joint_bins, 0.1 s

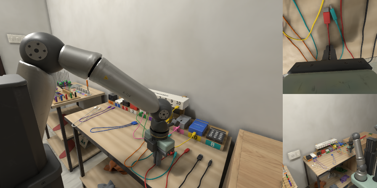R joints 91 16 -35 113 11 55 -32, -189 -375 16, 0 -1 -100, -99 17 0, 2. Torso joints 247. Base. Camera -393 -30 423, 62 -72 -31, -76 -65 2

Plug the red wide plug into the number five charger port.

127 121 126 136 124 126 129 0 128 128 128 128
